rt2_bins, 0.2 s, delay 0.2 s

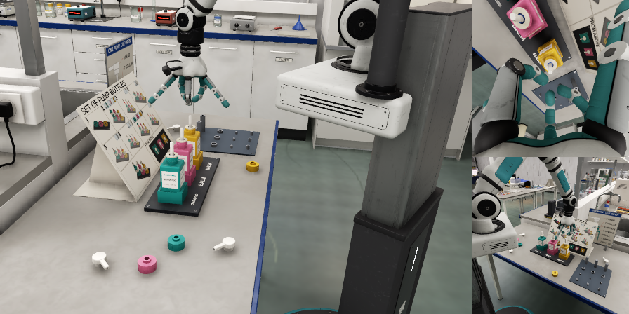R 558 85 216, 0 1 -100, 61 -79 -1, 22, tips 0 -19 132, 113 -37 129, 12 16 132, -11 15 133, -113 -37 129. Base. Camera -357 1007 633, 56 -71 -42, -77 -63 4

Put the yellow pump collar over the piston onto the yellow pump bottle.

0 128 127 128 128 128 128 201 128 122 134 125 129 130 132 133 134 124 134 133 131 129 130 128 128 128
